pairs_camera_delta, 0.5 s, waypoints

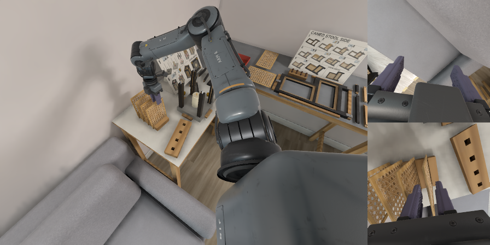R -154 -125 828, 7 62 78, 77 46 -44, 28. L -480 469 425, 0 58 82, 7 -81 58, 94. Base. Head -86 55. Camera 795, 0 -58 -82

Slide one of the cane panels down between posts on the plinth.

R: position x=+1 y=+13 z=+17 rotation rx=+0.0 ry=-0.1 rz=+0.0 | L: position x=+0 y=+0 z=+0 | base forward=+0 left=+0 turn_left=+0.0 | head pan=+0.1 tilt=+0.0
